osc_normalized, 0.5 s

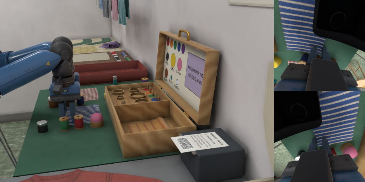R 394 -72 773, 0 0 -100, 100 0 0, 21. L 394 53 773, 0 0 -100, -100 0 0, 20. Base. Camera 453 -1056 1177, 17 94 -31, 98 -19 -3

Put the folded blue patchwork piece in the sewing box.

[0.039, -0.004, -0.001, 0.000, 0.000, 0.000, 0.78, 0.038, 0.006, 0.001, 0.003, 0.005, -0.001, 0.78, 0.000, 0.000, 0.000]
